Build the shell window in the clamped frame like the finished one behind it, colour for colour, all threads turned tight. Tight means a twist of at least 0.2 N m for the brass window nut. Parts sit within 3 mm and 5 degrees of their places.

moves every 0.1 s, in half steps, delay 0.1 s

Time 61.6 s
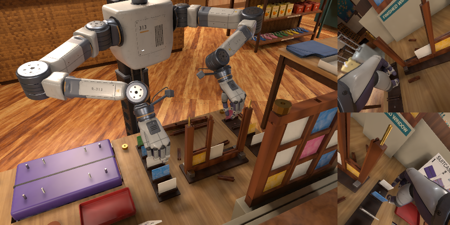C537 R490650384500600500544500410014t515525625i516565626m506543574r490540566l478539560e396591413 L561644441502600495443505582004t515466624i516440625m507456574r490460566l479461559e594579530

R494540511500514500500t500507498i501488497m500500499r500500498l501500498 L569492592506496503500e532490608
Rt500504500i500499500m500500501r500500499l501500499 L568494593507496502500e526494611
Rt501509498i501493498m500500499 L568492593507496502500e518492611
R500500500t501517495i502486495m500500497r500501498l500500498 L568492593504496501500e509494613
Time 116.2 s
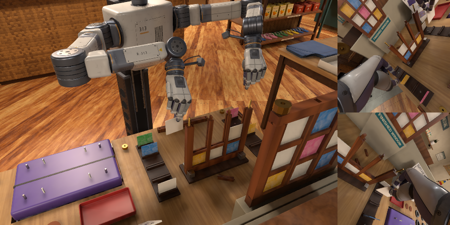C537 R508617406479597485533493406000t515541624i517552625m506544565r490541558l479541553e431571408 L574619452500600500504500600004t515467624i515440626m506457574r490460566l479461560e599572555

R574410490493504498500m500501498r500501498e565414524
R577412482494504497500e563432525
R567428477494502497500
R547452474m500501499r499502499l500501499
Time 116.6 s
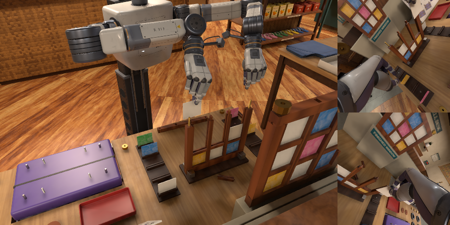C537 R523600403480596482531488406000t515541624i516553625m506545563r490542556l478541551e444558413 L574619452500600500504500600004t515467624i515440626m506457574r490460566l479461560e600572555

R527480474
R512498472
R502506479
hold
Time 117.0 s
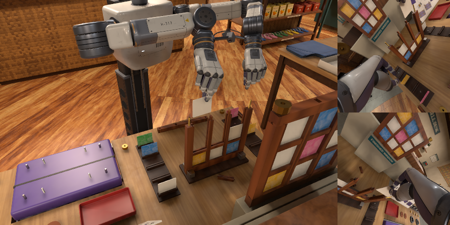C537 R526598398480596481531488406000t515541624i516553625m506545563r490543556l478542550e446557413 L574619452500600500504500600004t515467624i515440626m506457574r490460566l479461560e600572555

R500502497
hold
hold
R500502500499500504500
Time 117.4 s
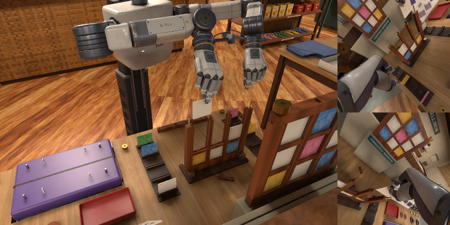C537 R526598398480596481531487406000t515541624i516553625m506545563r490543555l478542550e446558413 L574619452500600500504500600004t515467624i515440626m506457574r490460566l479461560e600572555

R500504500498500507500
R501512501
R501520501
R500526500
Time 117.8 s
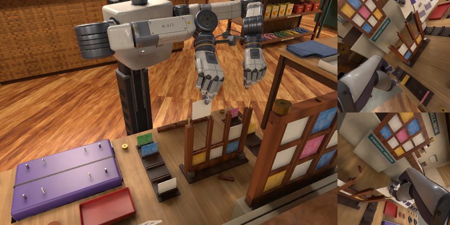C537 R526600398477595480531488406000t515541624i516553625m506545563r490543556l478542550e448558413 L574619452500600500504500600004t515467624i515440626m506457574r490460566l479461560e600572555

R499524499
R500524500
R501526501
R501546501e503514497
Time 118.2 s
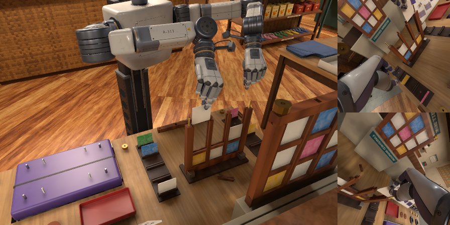C537 R526605398477595480531488406000t515541624i516553625m506545563r490543555l478542550e448561413 L574619452500600500504500600004t515467624i515440626m506457574r490460566l479461560e600572555

R501568501
R500590500
R500596500
R500596500
